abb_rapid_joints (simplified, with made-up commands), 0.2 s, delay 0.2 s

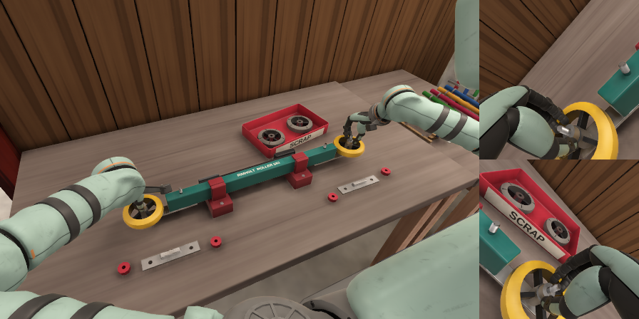R joints 33 63 -21 108 72 -85 63, 530 -330 93, 0 0 -100, 100 -1 0, 18, tips 13 25 105, 18 56 106, 3 53 104. L joints 72 82 -79 109 70 -54 75, 535 323 92, 0 0 -100, -100 1 0, 18, tips 13 -23 105, 18 -55 106, 3 -52 104. Torso joints 242. Base. Camera 40 282 636, 67 -31 -67, -41 -91 1
T_ROB_R: MoveAbsJ [33.0,63.0,-21.3,108.3,71.8,-85.3,62.8], v10, fine, tool0;
T_ROB_R: g_MoveTo 17.7;
T_ROB_R: Set_thumb [12.9,24.6,104.6];
T_ROB_R: Set_index [17.8,56.1,105.7];
T_ROB_R: Set_middle [3.2,53.5,104.2];
T_ROB_L: MoveAbsJ [72.4,82.4,-79.4,108.9,69.6,-54.1,75.1], v10, fine, tool0;
T_ROB_L: g_MoveTo 17.5;
T_ROB_L: Set_thumb [12.9,-23.5,104.6];
T_ROB_L: Set_index [17.6,-54.9,105.7];
T_ROB_L: Set_middle [3.0,-52.3,104.3];
Set_torso [242.4];
Set_base [0.0,0.0,0.0];

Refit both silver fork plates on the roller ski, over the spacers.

T_ROB_R: MoveAbsJ [35.3,65.4,-20.5,109.8,76.3,-88.3,64.7], v100, fine, tool0;
T_ROB_R: g_MoveTo 26.6;
T_ROB_R: Set_thumb [13.0,20.2,104.5];
T_ROB_R: Set_index [17.7,59.7,105.6];
T_ROB_R: Set_middle [3.2,58.5,105.3];
T_ROB_L: MoveAbsJ [75.2,84.6,-78.4,110.7,74.6,-56.9,73.7], v100, fine, tool0;
T_ROB_L: g_MoveTo 26.6;
T_ROB_L: Set_thumb [13.0,-19.2,104.6];
T_ROB_L: Set_index [17.6,-59.3,105.7];
T_ROB_L: Set_middle [3.2,-59.3,105.0];
Set_base [-0.1,0.1,0.0];
